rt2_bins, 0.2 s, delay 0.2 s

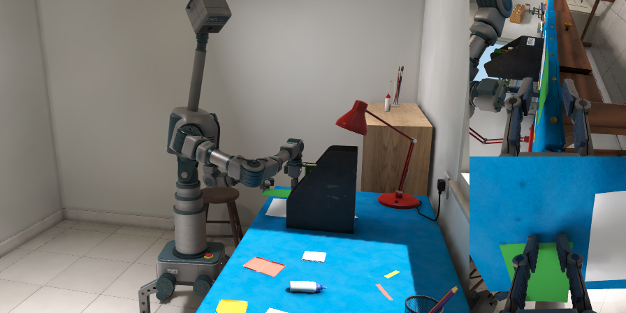R 530 -102 16, 1 1 -100, -17 -99 -1, 26. L 397 -13 -1, 19 -98 -3, -11 1 -99, 40. Base. Camera 538 -2070 693, -14 96 -25, 99 14 -2

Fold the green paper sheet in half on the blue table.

0 128 128 128 128 128 128 185 128 128 128 128 128 128 149 128 128 128
